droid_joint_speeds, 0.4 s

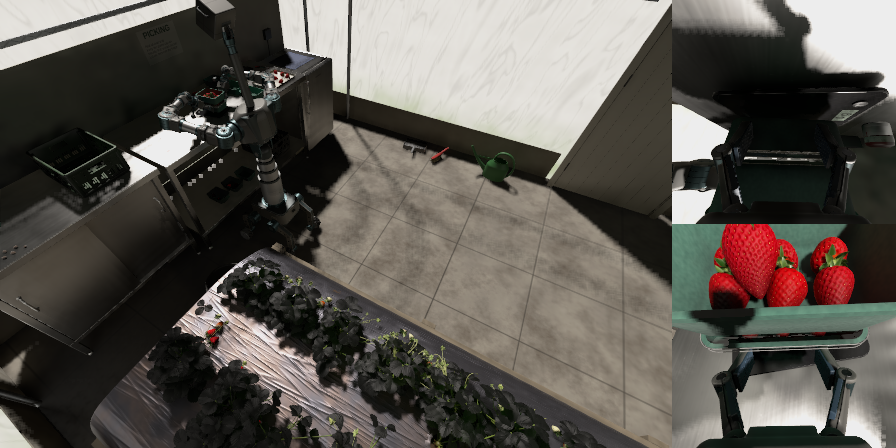R joints 97 52 -81 75 -50 84 -72, 575 -237 240, -8 71 -70, 99 10 -1, 77. L joints 110 21 -101 86 124 -44 149, 560 -100 242, 6 -70 -71, 100 9 -1, 77. Torso joints 247. Base. Camera -1262 1242 1360, 32 -57 -76, -87 -49 -1

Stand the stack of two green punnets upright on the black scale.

[-0.01, 0.00, 0.00, 0.00, 0.00, -0.01, -0.01, 0.21, 0.00, 0.00, -0.01, 0.01, -0.01, 0.02, 0.02, 0.21, 0.000, 0.000, 0.000, 0.000]
